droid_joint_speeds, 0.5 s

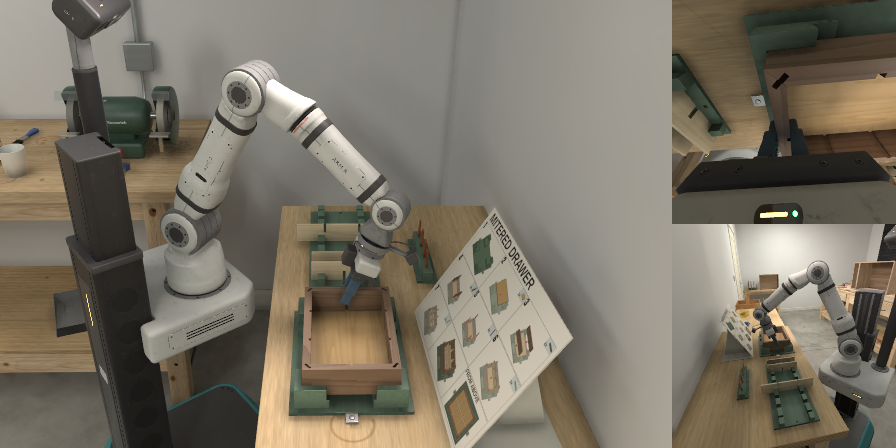R joints 62 22 107 -10 71 160, 221 -388 911, -31 23 -92, -60 -80 0, 15. Torso joints 400. Camera -509 -1266 1717, 55 68 -48, 78 -62 1

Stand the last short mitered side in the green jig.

[0.00, 0.00, 0.00, 0.00, 0.00, 0.00, 0.76, 0.000]
